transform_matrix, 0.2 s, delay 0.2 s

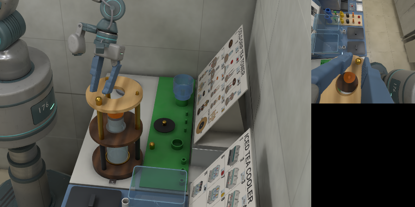R 469 -119 372, -2 -50 -87, -100 3 1, 29. Base. Camera 1070 -1076 1213, -30 72 -63, 92 40 2
matrix: -0.022 -0.999 -0.023 0.469 -0.867 0.030 -0.497 -0.119 0.497 0.009 -0.868 0.372; gripper: 0.029
base: 0.000 0.000 0.000

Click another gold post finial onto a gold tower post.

matrix: 0.034 -0.999 0.008 0.484 -0.889 -0.034 -0.456 -0.035 0.456 0.008 -0.890 0.388
